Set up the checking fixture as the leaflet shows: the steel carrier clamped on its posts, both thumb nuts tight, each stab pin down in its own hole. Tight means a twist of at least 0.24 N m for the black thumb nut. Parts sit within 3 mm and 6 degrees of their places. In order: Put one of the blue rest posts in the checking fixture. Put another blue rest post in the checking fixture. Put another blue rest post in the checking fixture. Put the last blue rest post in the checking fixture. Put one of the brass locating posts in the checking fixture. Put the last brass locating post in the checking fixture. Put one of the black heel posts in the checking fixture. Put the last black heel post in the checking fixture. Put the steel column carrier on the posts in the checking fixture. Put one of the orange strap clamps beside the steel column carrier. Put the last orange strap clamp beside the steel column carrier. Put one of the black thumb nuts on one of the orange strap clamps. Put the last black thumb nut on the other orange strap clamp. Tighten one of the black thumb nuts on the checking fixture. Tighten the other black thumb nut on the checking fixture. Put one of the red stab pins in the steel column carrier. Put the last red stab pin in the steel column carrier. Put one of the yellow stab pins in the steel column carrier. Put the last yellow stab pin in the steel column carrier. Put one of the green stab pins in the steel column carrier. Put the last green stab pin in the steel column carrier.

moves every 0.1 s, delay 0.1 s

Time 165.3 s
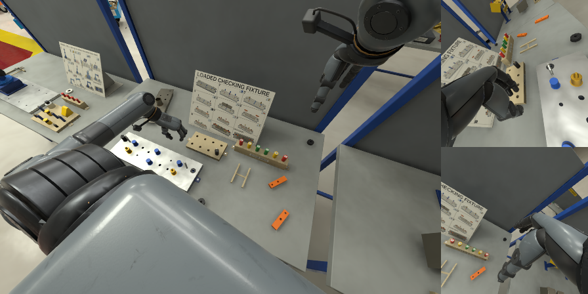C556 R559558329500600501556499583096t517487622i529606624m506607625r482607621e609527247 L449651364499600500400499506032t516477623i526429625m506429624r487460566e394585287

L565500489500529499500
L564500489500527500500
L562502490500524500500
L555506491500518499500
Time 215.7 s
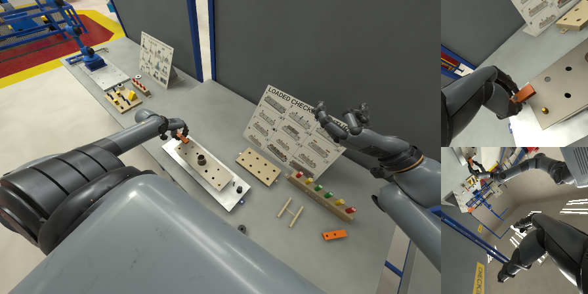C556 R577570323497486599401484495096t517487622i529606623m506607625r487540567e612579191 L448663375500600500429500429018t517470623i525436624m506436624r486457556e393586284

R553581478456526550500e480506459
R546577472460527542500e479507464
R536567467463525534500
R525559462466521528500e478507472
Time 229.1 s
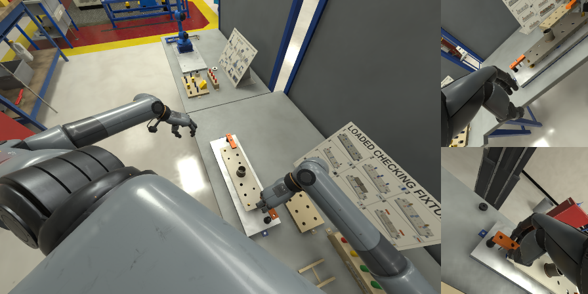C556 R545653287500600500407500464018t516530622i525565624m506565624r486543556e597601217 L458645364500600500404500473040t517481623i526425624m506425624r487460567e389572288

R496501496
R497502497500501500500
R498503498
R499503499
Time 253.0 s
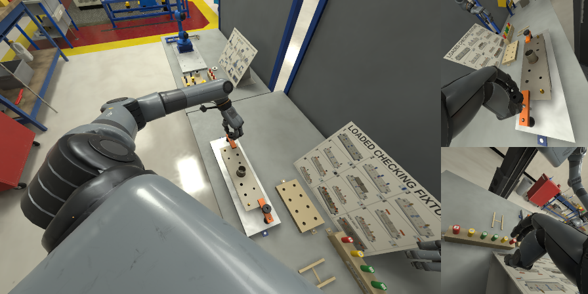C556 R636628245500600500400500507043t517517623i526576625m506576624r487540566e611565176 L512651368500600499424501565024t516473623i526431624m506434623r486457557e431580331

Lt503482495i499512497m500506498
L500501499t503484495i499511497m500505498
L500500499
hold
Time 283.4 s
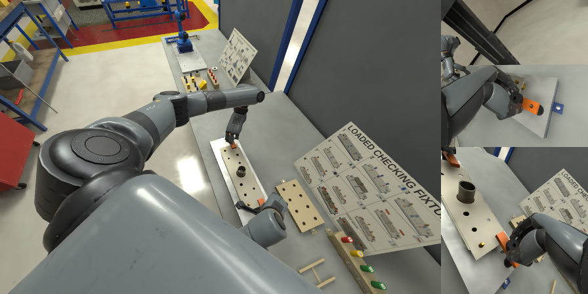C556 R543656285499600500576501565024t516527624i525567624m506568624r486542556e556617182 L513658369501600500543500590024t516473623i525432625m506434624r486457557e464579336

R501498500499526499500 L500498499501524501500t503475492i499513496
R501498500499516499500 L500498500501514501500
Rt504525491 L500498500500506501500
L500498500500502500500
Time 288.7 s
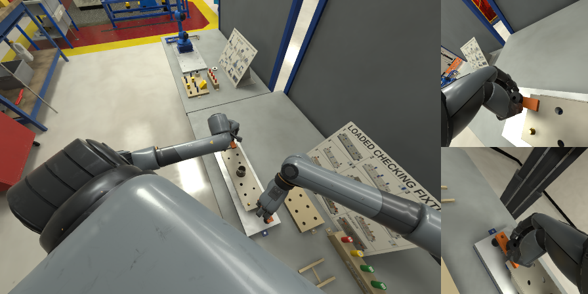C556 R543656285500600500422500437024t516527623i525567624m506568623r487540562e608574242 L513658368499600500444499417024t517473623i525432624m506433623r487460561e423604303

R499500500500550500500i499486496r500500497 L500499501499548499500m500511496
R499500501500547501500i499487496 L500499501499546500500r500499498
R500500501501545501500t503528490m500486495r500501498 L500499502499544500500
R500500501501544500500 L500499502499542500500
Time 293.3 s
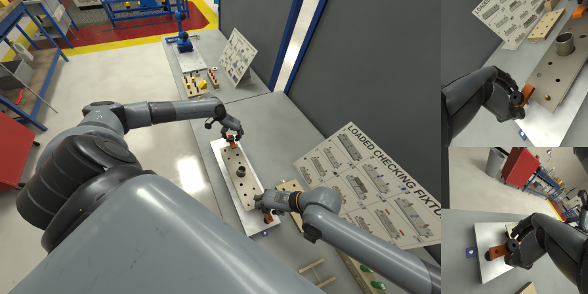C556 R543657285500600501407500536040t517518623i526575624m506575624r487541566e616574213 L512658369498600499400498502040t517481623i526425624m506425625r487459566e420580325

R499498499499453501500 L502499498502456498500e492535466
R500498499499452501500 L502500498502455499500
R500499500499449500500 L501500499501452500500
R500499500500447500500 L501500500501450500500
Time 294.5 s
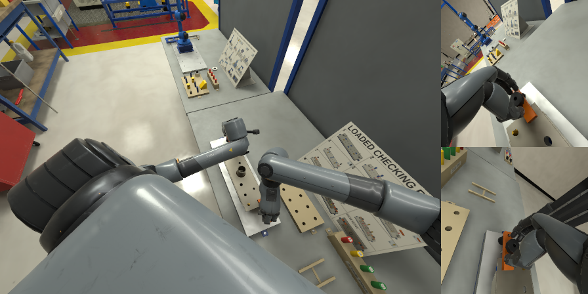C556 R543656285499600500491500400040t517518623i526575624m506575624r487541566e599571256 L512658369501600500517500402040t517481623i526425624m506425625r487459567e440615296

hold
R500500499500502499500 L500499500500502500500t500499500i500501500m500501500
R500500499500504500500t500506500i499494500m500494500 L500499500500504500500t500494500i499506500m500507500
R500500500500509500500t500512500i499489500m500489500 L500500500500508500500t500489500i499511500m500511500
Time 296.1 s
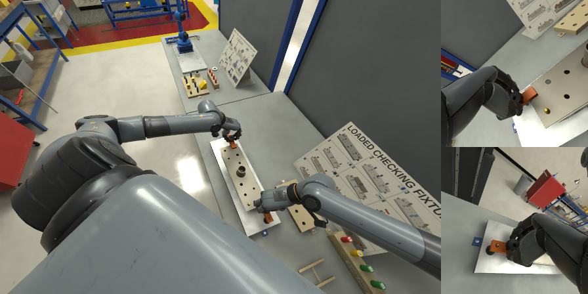C556 R543657285501600500401501512024t517527623i525567624m506568624r487541558e616571221 L513658369499600500402499479024t517473623i525432624m506434623r487459558e417583321

R499500501500544500500r500501499 L500499501499544500500t503473491i499514496r500499499
R499500501500545499500 L501499501499545500500t503474491m500511496
R499500501501548499500 L501499500499547500500t503475491r500499499
R499500502501551499500 L501499500499549500500
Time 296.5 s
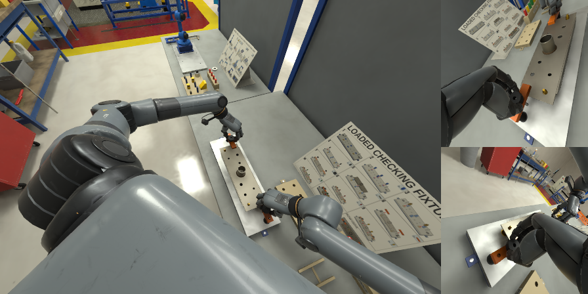C556 R543657285500600499429500570024t517527623i525567624m506567624r486542557e612582201 L512658369500600500409500541024t517473623i525432625m506434624r486458557e427580329

R499499502500553499500 L500499500500551500500t503475492m500510497
R500499502500553499500t503528490m500487495 L501499500500551501500
R500499502500553499500 L501499500500551501500
R501499502500553498500e432538494 L500498500500551501500
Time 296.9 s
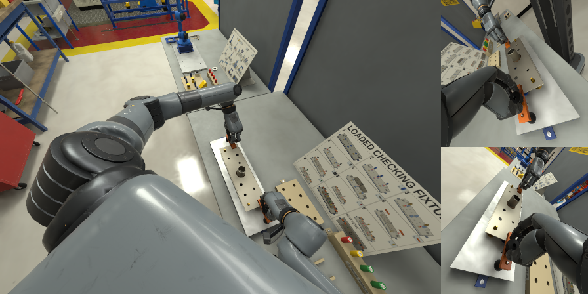C556 R542657285499600499497500600024t517527623i525567624m506567624r486543557e589603183 L513658369501600500460500591024t517473623i525432625m506434624r486457556e447581335

R501499501500553498500t503527490i499488496 L500498500500551501500
R501499501500552499500e435526514 L500499500500550502500t503476492i499513496m500509496
R501499501499547499500 L500498500500544502500t503477492i499512496
R501499500499539499500 L500498500500537501500e512494501
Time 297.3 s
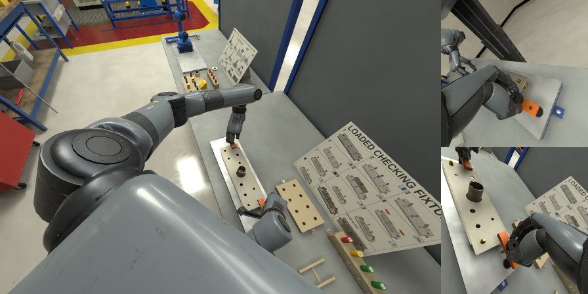C556 R543657285499600501568500574024t516527623i525566624m506567624r486543557e561616183 L513658368501600500533500595024t516474623i525432624m506434624r486457556e464579336

R501498500499528499500 L500498500500526500500
R501498500499517499500 L500498500501516500500t503475491i499513496m500510496
R501499500499508499500 L500498500501508501500t503474491i499514496m500511496
Ri499489497m500488495 Lt504473491i499515496
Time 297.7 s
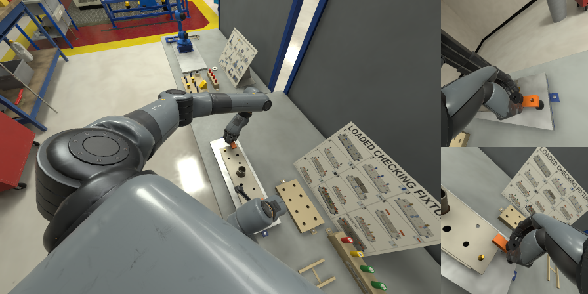C556 R543657285499600500592500538024t516526623i525566624m506567624r486543557e546619189 L513658368501600499568500573024t516473623i525432624m506434624r486457556e467578336

hold
R501498499500500500500
hold
Lt504475491i499514495m500510496
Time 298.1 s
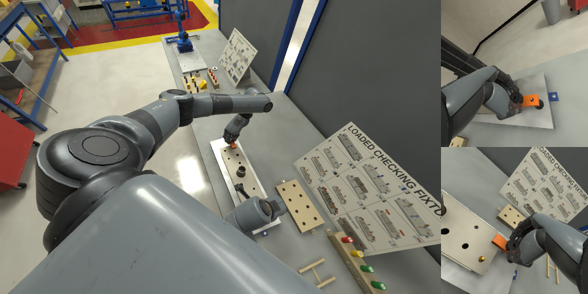C556 R543657285500600501593500536024t516526623i525566624m506567624r486543557e545620189 L513658368500600499570501571024t516473623i525432625m506434624r486457556e468578336

R500500499500500500500
hold
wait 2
R500500499500500500500
hold
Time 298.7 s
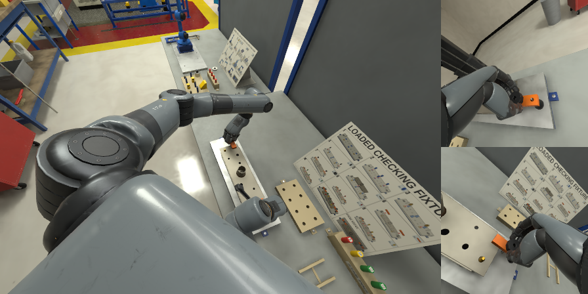C556 R543657285499600501594500535024t516527623i525566624m506567624r486543557e545619189 L513658368500600499570500571024t516473623i525432624m506434624r486457556e468578336

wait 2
Rt504526492i499490497m500488496 Lt504476492i499513496
R500499500499497500500t502513497i500495499m500494498 L499498500500496500500t502488497i499506498m500505498
R501499500498493500500t500499500i500501500m500499500 L499498500500493500500t500501500i500499500m500500501
R501499500498489500500m500501500 L500499500501490500500m500499500
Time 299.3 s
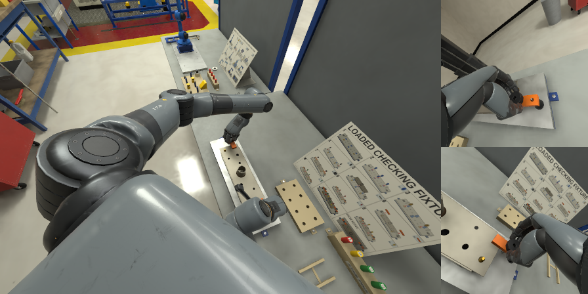C556 R543657285499600502593500536025t517526623i525567624m506567624r486543557e545619189 L513658368500600499569501573025t516474623i525432624m506433624r486457556e468578336

R500500500499484500500t499499500i500502500m500502500 L500499500501485500500t501501500i500498500m500499500
R500500499500475500500i500502500m500503500 L500500499500476500500t501501500i500498500m500498499
R500501499500466500500t499498499i500503500m500504500 L500500499500468500500t501502500i500497500m500497500
R500501499499457500500t500495499i501505500m500505500r500499504e554485485 L500500499500460499500t501506500i500495500m500494500r500502504
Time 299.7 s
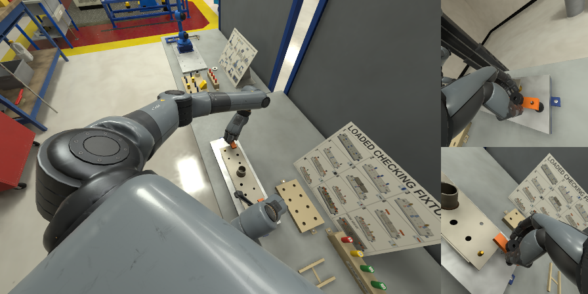C556 R543656285500600501582500557030t517523624i526569624m506569624r486543557e553618186 L513658369500600500551500586030t516477623i526430624m506431624r486457556e467578336

R500501500499450500500t500494499r500499505 L500500500500453499500i500497500r500503506
R499500499500447501500t500497500i500504500m500503500r500499505e568471495 L500500500500450499500r500502507e464504498
R499500499500447501500t500500501r500499505 L500500500500450499500t500501500i500499500r500500506
R500500499500447501500r500499505 L500500500500450499500r500500504
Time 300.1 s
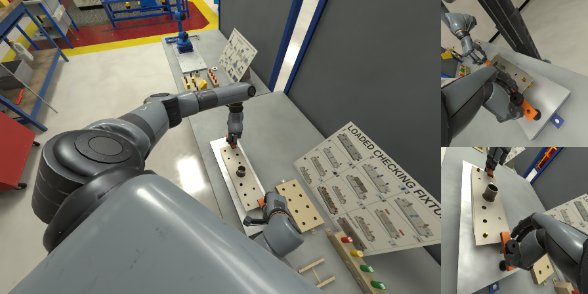C556 R543657285500600500528500596040t516517623i526574624m506574624r487541561e577610181 L513658369499600500487499599040t517482623i526426624m506425624r487460562e455580336

R500500499500447501500 L500500500500450499500
R500500499500447501500 L500500500500450499500r500500501e450499486
R501500500499447501500r500500501 L500500499500450499500
R502500500499449501500 L500500499500452499500
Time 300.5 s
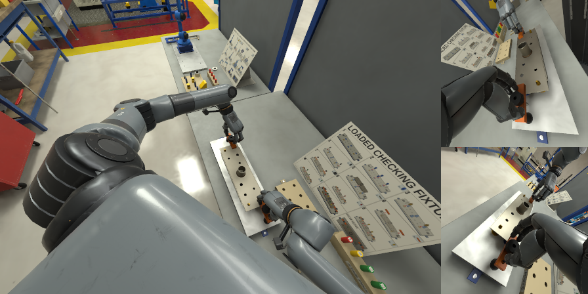C556 R542657285501600501452500588040t516518624i526575624m506575624r487540566e603592191 L513658369499600500424499565041t517482623i526425624m506425624r487460566e435582332

R502500500499452501500 L499501500501453499500
R502500500499453501500 L500501499501455499500e470502480
R502499500499454501500 L501500498501456498500e477515474
R501499499499453501500 L501499498501456498500
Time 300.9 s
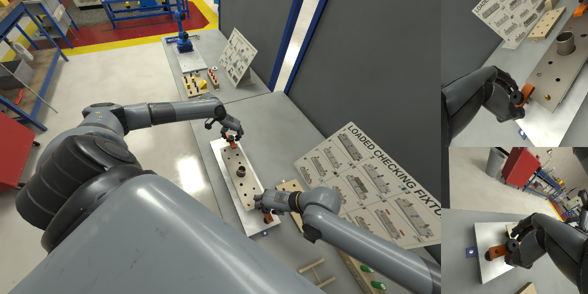C556 R543657285501600501406500535040t516518624i526575624m506575624r487540567e616572215 L512658369498600499400498501041t517482623i526425624m506425624r487460566e420580324

R500499499499452501500 L501499498501456499500e493536465
R499499499499451501500 L502500499501454499500
R499499500499449500500 L501500500502451499500
R500499500499447500500 L501500500502450500500
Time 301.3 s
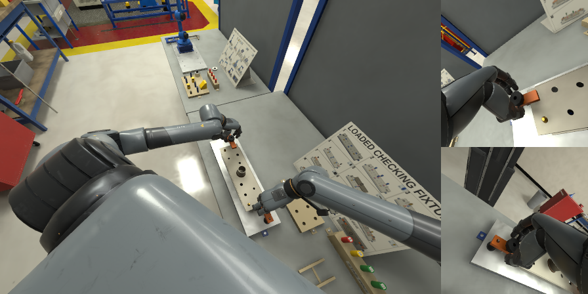C556 R543657285500600501405500467040t516518624i526575624m506575624r487540567e613569234 L513658369500600498420499440041t517482623i526425624m506425624r487460566e417594311

R500499500499447500500 L501500499501450500500
R500499499499449500500e476498538 L501500499501452501500
R500499500499455500500 L500500499501457501500
R500499500499464500500 L501499499501466501500
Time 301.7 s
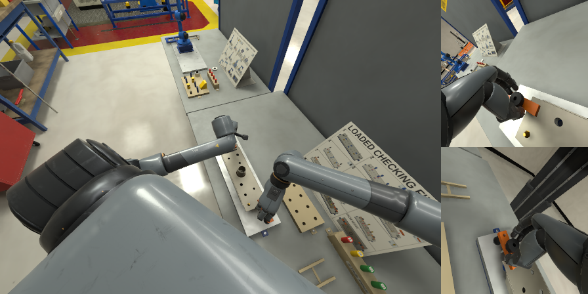C556 R543657285500600501461501408040t516518624i526575624m506575624r487540567e602570253 L513658369501600499488499401041t517482623i526425624m506425624r487460566e435613296

R500499499499475500500 L501499499501477501500
R500499499500485500500 L501500499501486501500
hold
R500500500500498499500
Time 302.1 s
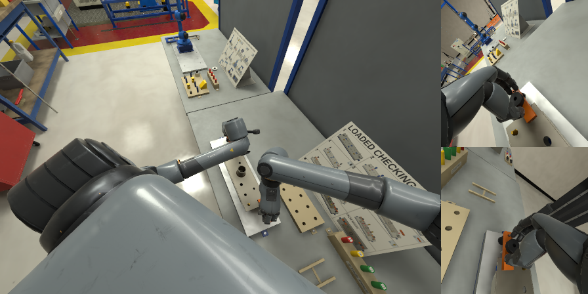C556 R543656285499600500491500400040t516518624i526575624m506575624r487540567e599569257 L513658369500600500518500402041t517482623i526425624m506425624r487460566e441615295

L501499499500500500500
hold
Rt500505500i500497501m500496501 L500500500500501500500t500496500i500503500m500504500
R500500499500502500500t500510500i499491501m500491501 L500500500500502500500t500490500i499509500m500510500e496497503
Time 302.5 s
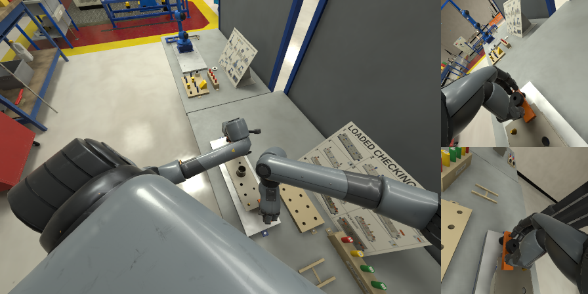C556 R543656285500600500493500400040t516518624i526575624m506575624r487540567e598569257 L513658369500600500519500402041t517482623i526425624m506425624r487460566e442615294

R500500499500505500500t500508500m500492500 L500500500500505500500t500489500i499511500m500511500
R500500500500510501500t501508499i500496499m500496499r500500499 L500499500500511500500t500495499i500501500m500501499
R500500500500516500500t502517495i500494497m500495497r500500497 L499500500500518500500t501486496i500502499m500502498r500500498
R500500500500525500500t503527491i499490496m500490495e512500486 L499500500500528500500t502474491i499508497m500508496r500500497
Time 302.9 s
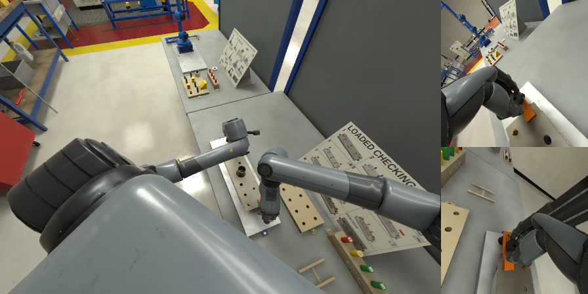C556 R543657285500600500485500401027t516524624i525568625m506568625r487540566e599570256 L513658369500600500511500401027t517476624i525432625m506433625r487460566e439614296

R500499499500534500500t504530489i499486496m500487495r500500497 L500499501500538500500t503472490i499512496m500511495r500500497
R500499499499543500500r500500497 L500499502500548500500t503471490i499515496m500513496r500500497
R499499499499548500500t505530489i499484496m500486495r500500497e523500465 L500499502500553500500i499515496m500513496r500500497e460462530
R499499499500549500500r500500497 L500499501500554500500t503471489r500500497
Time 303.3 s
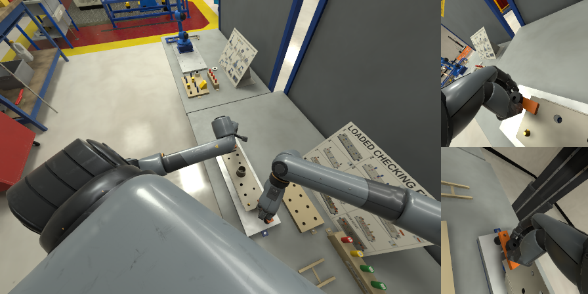C556 R543657285500600500441500419024t516527623i525568624m506567624r487540562e606571248 L513659368499600500459499409024t517473623i525432624m506434623r487460563e425607300

R499499499500547501500r500500497 L500499501499552500500t503470489r500500497
R499499499500543501500t505529489i499486495m500488495e516496464 L500499501499548499500
R499499500500540500500t504528490i499487496m500489496r500501498 L500499501499544499500r500499498
R500499500500539500500t504527491 L500499501499543500500e513473529
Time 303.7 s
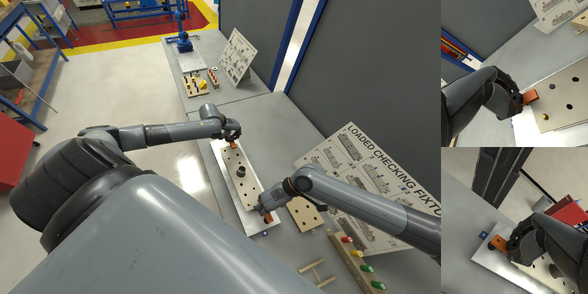C556 R543657285500600500403500475024t516527623i525568624m506567624r487540559e614570232 L513658368499600500407499462024t517474623i525433624m506435624r487460559e416587317

R500500500501539500500t504526491r500501499 L500499501499544500500
R499499500501540500500m500489496r500501499 L500499501499545500500t503472490i499514496m500511496r500499498
R499499500501542500500t504525491r500501499 L500499501499548500500
R499499500500544500500 L501498500499550500500
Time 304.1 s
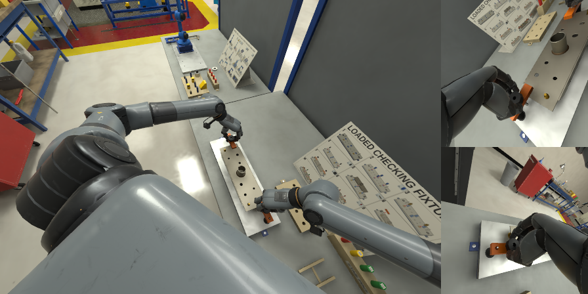C556 R543657285501600500405501532024t516527623i525568624m506567624r487542557e617570218 L512659369499600500403499525024t517473623i525432624m506434624r487458558e424580327

R499499501500547500500e475547441 L501498500499553500500t503473491i499514496r500499500
R498499501501549500500 L501498500499555500500
R499499501501550499500 L500498500500556500500t503474491i499513496
R499499501501550499500 L500498500500556501500m500511496
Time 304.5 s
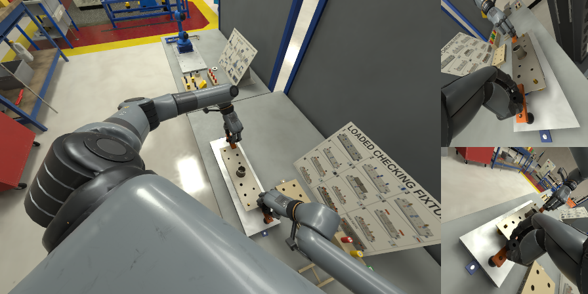C556 R543657285499600499447501585024t516527623i525568624m506566624r486542557e607588195 L512659369500600500448500585024t517473623i525432624m506434624r486457556e443582334

R499499501501550499500e442545472 L500498500500556501500
R499499501500550499500 L500498500500555501500
R500498501500545499500 L500498500500549501500
R500498501500538498500t505526491i499489497m500490496e452525502 L500498500500542502500e517494501
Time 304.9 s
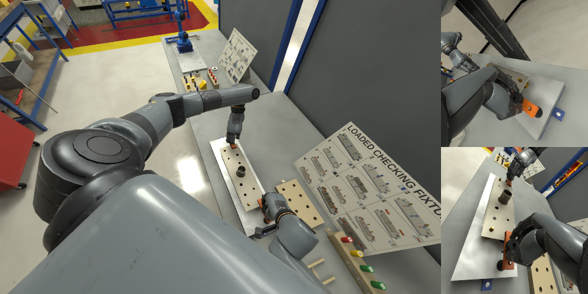C556 R542657285499600500517500599024t515526623i525567624m506566624r486542557e583606182 L512659369501600500526500597024t517473623i525432624m506434624r486457557e462580336

R500498501500528498500 L500498500501531501500
R501498501500518499500 L500498500501520501500
R501498501500510499500 L500498500500510501500
hold
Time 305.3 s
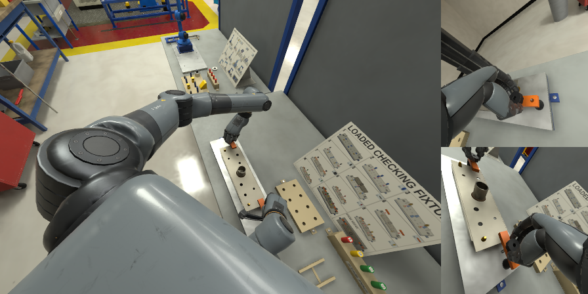C556 R543657285499600501556500583024t514527623i525567624m506567624r486542557e568614182 L513659368501600500567500574024t517473623i525432624m506434624r486457557e467578336

hold
R501498501499511500500t509526491
R501498501499522500500
R501498501499533500500e461512515 Lt502475492
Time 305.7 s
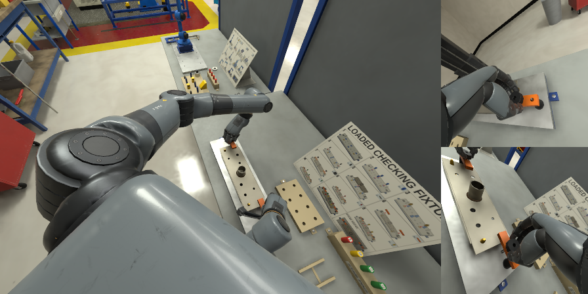C556 R542657285499600500563500578024t513526623i525567624m506567624r486542557e565615183 L513659369500600499569501572024t517473623i525432624m506434624r486457557e467578336

R501498501500539499500
R500498501500533499500
R500498501499522499500
R501499499499511500500
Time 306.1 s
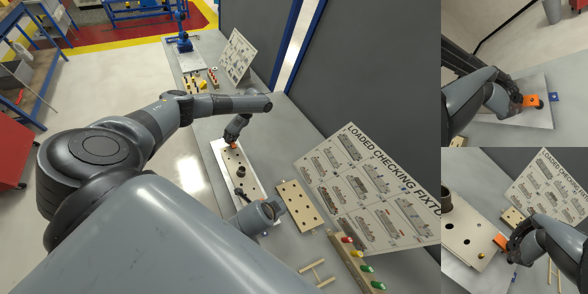C556 R543657285500600501591500540024t515527623i525566624m506568624r486542557e549619189 L513659368500600499569500572024t516474623i525432624m506434624r486457557e468578336

Rt508527491m500487495
R501499498499502500500
hold
hold
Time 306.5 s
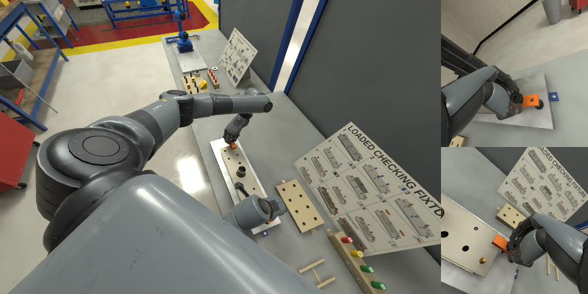C556 R543657285499600500595500532024t515527623i525566624m506569624r486542557e545620191 L513659368500600499569501572024t516473623i525432624m506434624r486457557e468578336

L499498500501497500500t502481495i499509498m500508497
L499498500501494500500t501494498i500503499m500503499
L500498500500490500500t500501500i500499500m500499500
L500499500500484500500i500499500m500499500
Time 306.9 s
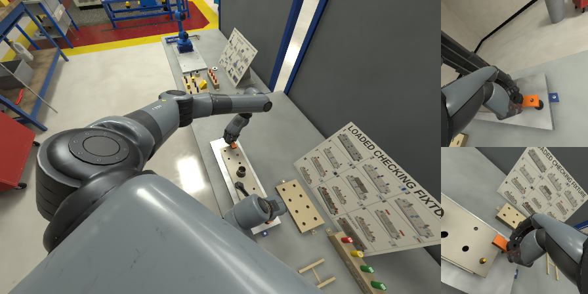C556 R543657285499600500595500531024t515527623i525566624m506569624r486542557e545620191 L513659368500600500566500575025t516474623i525432624m506433624r486457557e467578336

L500499499500474500500t501501500i500498500m500499500
L500500499500465500500t501502500i500498500m500499500
Rt510527491 L500500499500456500500t501506500i501494500m500495500r500501502
L500500499500449499500m500493500r500501505e465503500
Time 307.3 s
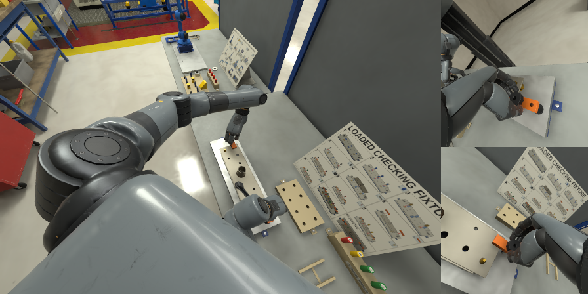C556 R543657285499600500595500531024t515527623i525566624m506569624r486542557e545620191 L513659368500600500536500593030t516477623i526430624m506431625r486457557e465579336

L500499499500446499500i500497500r500502506
L499499499500445499500m500498500r500502506
L500500499500445499500r500501505
L500500499500446499500
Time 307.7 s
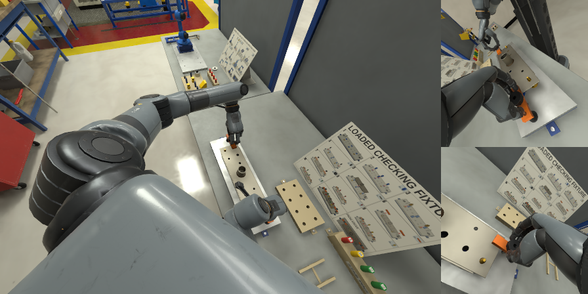C556 R543657285500600500595500532024t517527623i525566624m506569624r486542557e545620191 L513658368499600500460500591041t516482623i526425624m506424625r487459563e448581334

L501499499501446499500r500500502e448497483
L500499499501446500500
L500500498501449499500t500499500
L501501497501452498500e468508475
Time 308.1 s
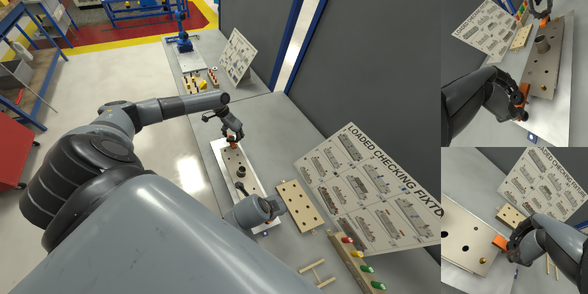C556 R543657285499600500595500531024t517527623i525566624m506569624r486542557e545620191 L513659369498600500406498534041t516482623i526425624m506424625r487460566e427581328

L502500497501454499500e478527466
L502499497501455499500e488537462
L502499498502456499500
L502499498502458499500
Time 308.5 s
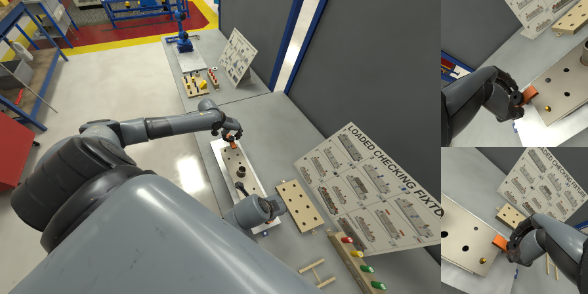C556 R543657285500600500595500532024t517527623i525566624m506569624r486542557e545620191 L513659369499600499406499467040t516481623i526425624m506424625r487460567e417589316

Rt507526491m500486495 L502499499502463499500
L501500499501473500500
L501500498501483501500
hold
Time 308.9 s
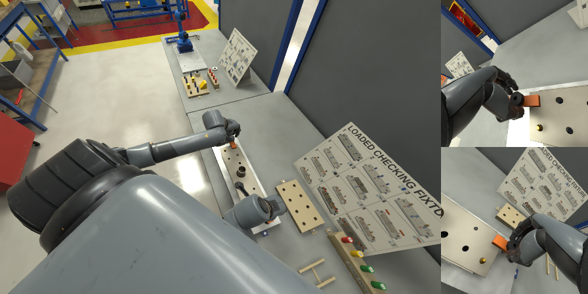C556 R543657285499600500595500532024t517527623i525566624m506569625r486542557e545620191 L513658369501600499435500424040t516481623i526425624m506424625r487460567e421603303

hold
L500500499500500500500
hold
Lt500496500i500503500m500504500
L501500499500502500500t500491500i499509500m500510500
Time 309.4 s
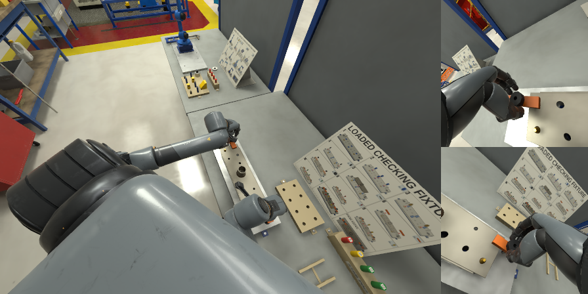C556 R543657285500600500595500531024t517527623i525566624m506569625r486542557e545620191 L513658369500600500441500419040t516481623i526425624m506424625r487460567e422604301

L501500499500505500500t500498500i500503500m500503500
L500499499500510500500t501491498i500503499m500504498r500500499
L500499500500517500500t502481495i500506498m500506497r500500497
L501499500500527500500t503473492i499511498m500511496
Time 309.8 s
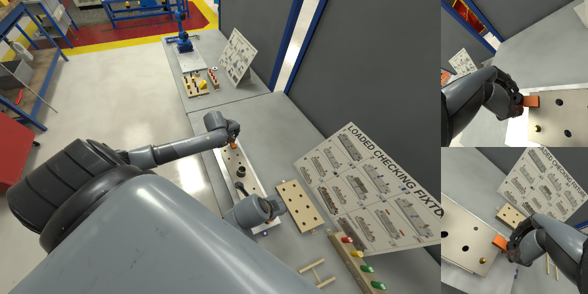C556 R543657285500600500595500531024t517527623i525566624m506569625r486542557e545620191 L513659368500600499435500424029t516476623i526430624m506431624r487460566e421603303

L502499500500536500500t502478493i499510498m500508498r500500497
L502499500500542500500t502475491i499512497m500508497r500500497
L501499500500545500500t503474490i499513496m500509496r500500497
L501499500499546500500r500500497e514475531
